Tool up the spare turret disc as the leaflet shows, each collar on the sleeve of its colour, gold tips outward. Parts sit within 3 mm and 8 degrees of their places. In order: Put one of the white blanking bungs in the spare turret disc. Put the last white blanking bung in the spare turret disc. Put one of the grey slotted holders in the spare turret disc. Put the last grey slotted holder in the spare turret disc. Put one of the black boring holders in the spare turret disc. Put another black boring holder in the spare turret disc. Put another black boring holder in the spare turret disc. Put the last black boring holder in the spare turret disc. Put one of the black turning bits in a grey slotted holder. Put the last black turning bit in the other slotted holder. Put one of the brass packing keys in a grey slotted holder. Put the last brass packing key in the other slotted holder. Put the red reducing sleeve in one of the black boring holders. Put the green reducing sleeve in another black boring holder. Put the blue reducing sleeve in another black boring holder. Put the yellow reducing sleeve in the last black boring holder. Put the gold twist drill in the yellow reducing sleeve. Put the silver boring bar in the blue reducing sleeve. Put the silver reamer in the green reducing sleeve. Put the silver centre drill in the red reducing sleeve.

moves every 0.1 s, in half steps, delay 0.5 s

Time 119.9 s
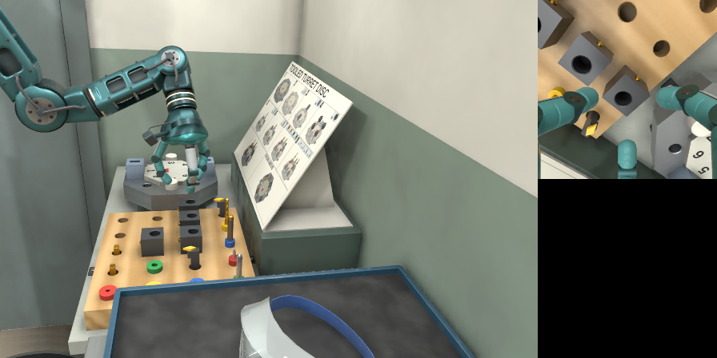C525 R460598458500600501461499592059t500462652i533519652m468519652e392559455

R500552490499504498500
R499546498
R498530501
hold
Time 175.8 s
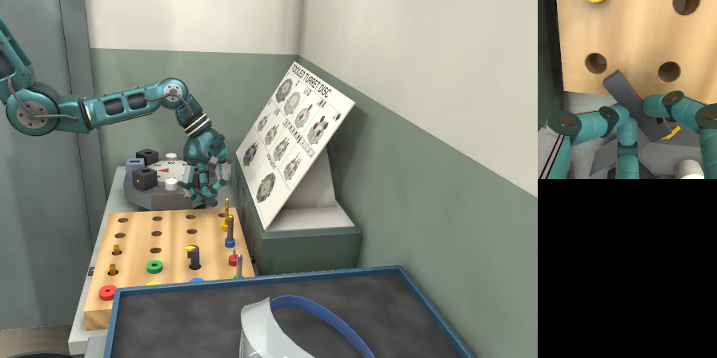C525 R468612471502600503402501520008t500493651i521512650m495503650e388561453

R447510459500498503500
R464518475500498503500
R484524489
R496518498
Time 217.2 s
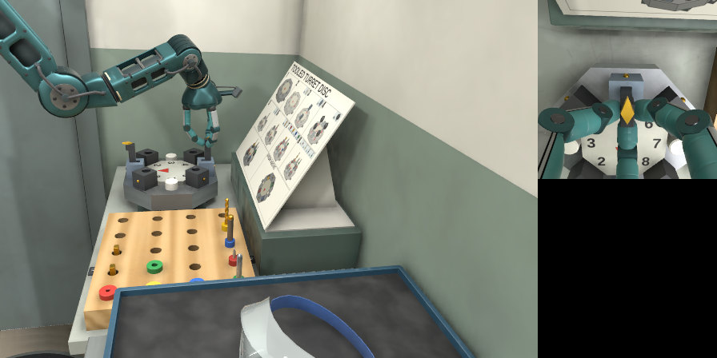C525 R463593512510600500472503404008t500486652i511506653m491505651e397554464

Ri484487489m508492495
Ri484487489m507492495
Ri484487489m507492495
Rt500508496i492493495m504496497
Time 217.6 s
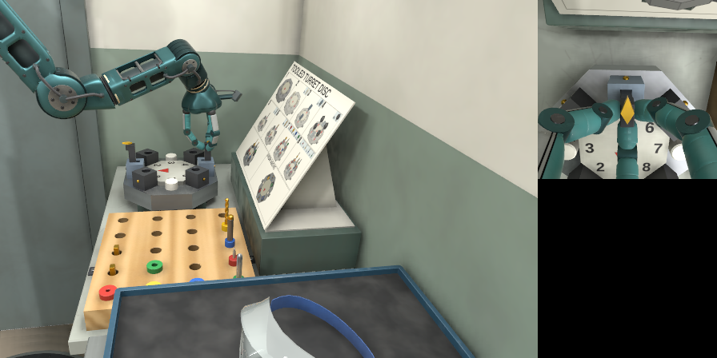C525 R464596512510599500472503404008t500486652i511506653m491505651e396555464

R500502500500498500500t500499500i499500500m501500500
Ri501500500m499500500
R500502500500498500500t500499500i501501500m498501500
R500490500t500499500i502501500m498501500
R502468499t500498500m497502500
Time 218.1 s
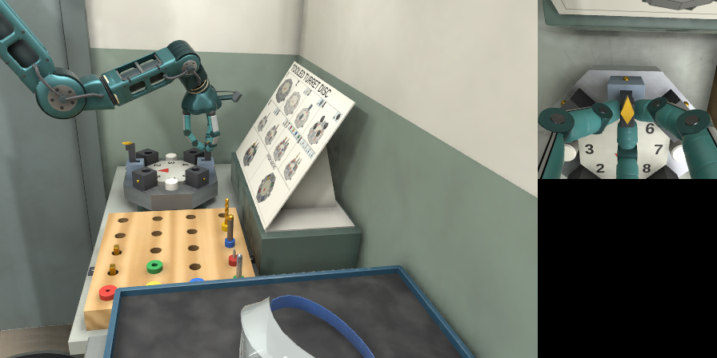C525 R464596512511599500472503404008t500486652i511506653m491505651e396555464

R506450491500504500500t500493499i506504499m493504500
R510448473500508500500t500494500i505503499m493504501
R516460441500514500500t500497500
R525480402500524500500
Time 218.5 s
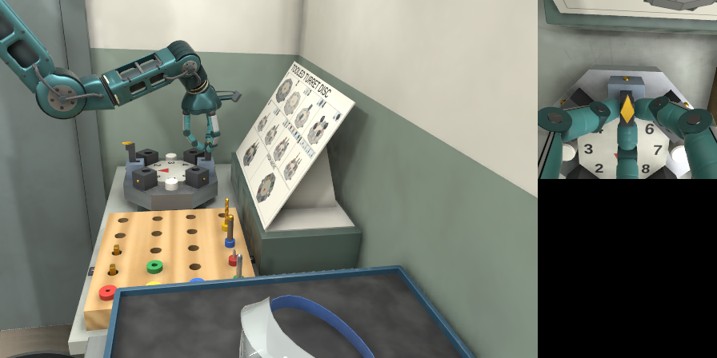C525 R463596512511599500473503404012t500484653i513508653m490506651e396555464

R525496379500530503500
R519500371500532503500
R510500373501532502500
R500502373500534503500
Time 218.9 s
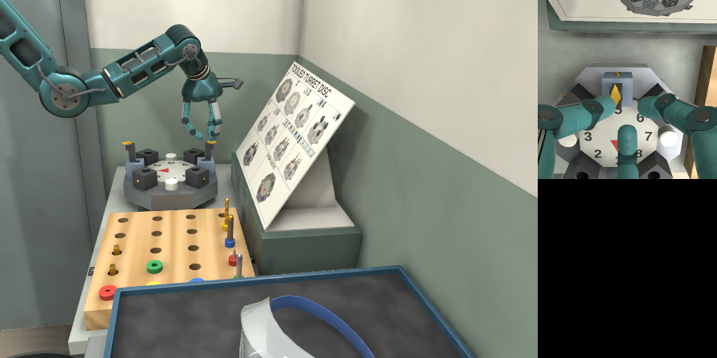C525 R465586508511599500469504405024t500478652i518510652m484509651e398554464

R492502374498534501500
R483500373498534501500
R477500375500534503500
R468500377500536503500
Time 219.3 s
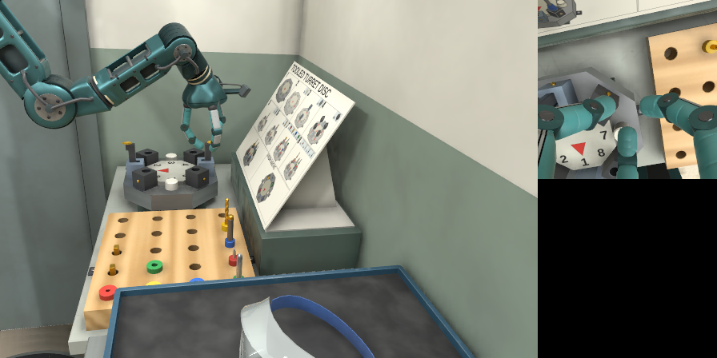C525 R469585485510600499451504413026t500479653i519511652m482510652e397557454

R458502379498538504500
R449502384499538506500
R439510391501538504500
R429526398501538504500
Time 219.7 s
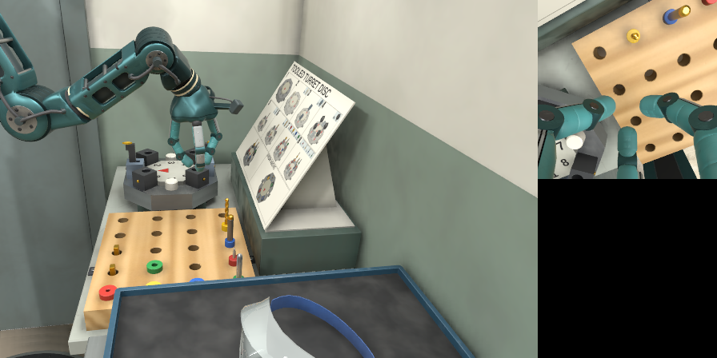C525 R466585454508600497429504430026t500479653i519511652m482510652e392560444

R429548414502534506500
R434574432504528505500
R448596454502520503500
R464608475501512502500
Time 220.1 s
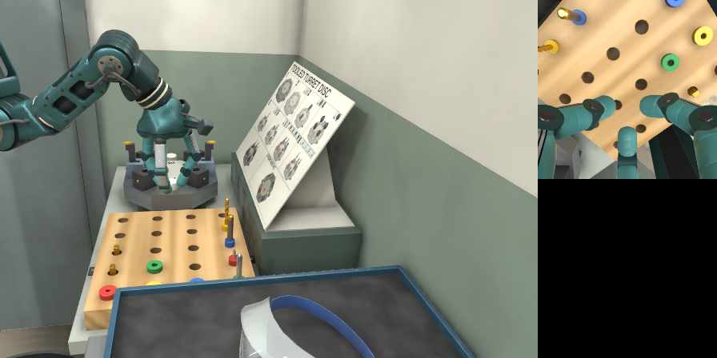C525 R455585428504600497412502453026t500479653i519511652m482510652e384562437

R482598489501506502500
R493576498
R500546500
R500520500
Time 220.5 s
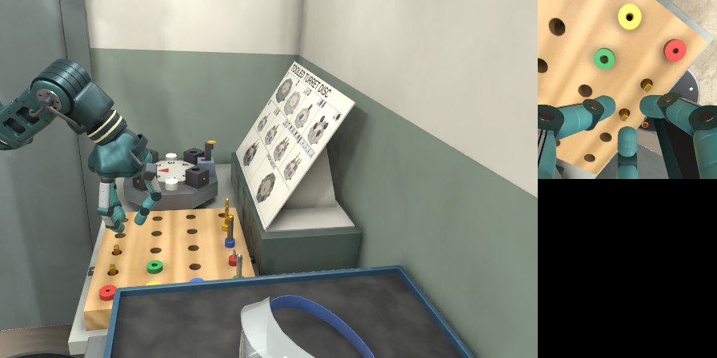C525 R440598411501600499403501475026t500479653i519511652m482510652e371565436

hold
hold
hold
hold
